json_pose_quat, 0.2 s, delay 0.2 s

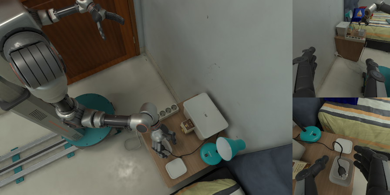R 283 -604 642, -2 -67 -74, -99 -8 10, 65, tips 0 -43 144, 23 41 146, 0 41 146, -23 41 146. L 461 98 790, 18 -89 -42, -98 -14 -12, 126, tips 0 76 145, 23 -74 147, 0 -74 147, -23 -74 147. Base. Camera 140 -690 1590, 22 36 -91, 78 -62 -5
{"right": {"position": [0.283, -0.604, 0.642], "rotation": [0.277, 0.699, -0.618, 0.232], "gripper": 0.065, "thumb": [0.000, -0.043, 0.144], "index": [0.023, 0.041, 0.146], "middle": [0.000, 0.041, 0.146], "ring": [-0.023, 0.041, 0.146]}, "left": {"position": [0.461, 0.098, 0.790], "rotation": [0.313, 0.616, -0.577, 0.436], "gripper": 0.126, "thumb": [0.000, 0.076, 0.145], "index": [0.023, -0.074, 0.147], "middle": [0.000, -0.074, 0.147], "ring": [-0.023, -0.074, 0.147]}, "base": [0.000, 0.000, 0.000]}

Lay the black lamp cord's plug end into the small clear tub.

{"right": {"position": [0.277, -0.557, 0.695], "rotation": [0.278, 0.698, -0.618, 0.231], "gripper": 0.066}}
